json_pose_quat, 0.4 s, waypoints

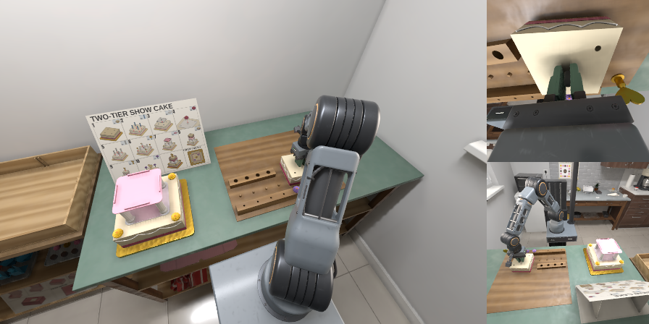R 438 -260 86, 0 0 -100, 2 -100 0, 12. Base. Camera 14 141 683, 63 -21 -75, -32 -95 0
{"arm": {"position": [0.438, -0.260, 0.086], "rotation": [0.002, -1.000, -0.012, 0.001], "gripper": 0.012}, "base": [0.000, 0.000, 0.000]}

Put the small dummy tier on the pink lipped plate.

{"arm": {"position": [0.430, -0.134, 0.175], "rotation": [0.001, -1.000, -0.025, 0.001], "gripper": 0.007}}
